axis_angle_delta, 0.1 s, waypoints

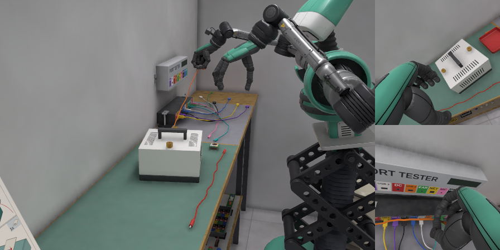R 578 -332 237, 12 20 -97, 85 -53 0, 0, tips 18 39 107, 20 52 109, 6 45 63, -10 43 56, -22 42 51. L 372 331 308, 0 0 -100, -100 0 0, 61, tips 15 -9 125, 21 -85 126, 4 -85 125, -12 -86 122, -27 -87 110. Base. Camera 309 1450 538, 17 -94 -30, -98 -18 1

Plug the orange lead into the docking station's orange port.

right position: 0.1 0.0 0.0; thumb: 0.0 0.6 -0.4; index: 0.1 -0.7 -0.5; middle: 0.0 0.0 0.0; ring: 0.0 0.0 0.0; little: 0.1 -0.1 0.2
left position: 0.1 0.0 0.0; gripper: 6.1; thumb: 0.0 0.0 0.0; index: 0.0 0.1 0.0; middle: 0.0 0.0 0.0; ring: 0.0 0.0 0.0; little: 0.0 0.0 0.0
base: -0.2 -0.4 0.0
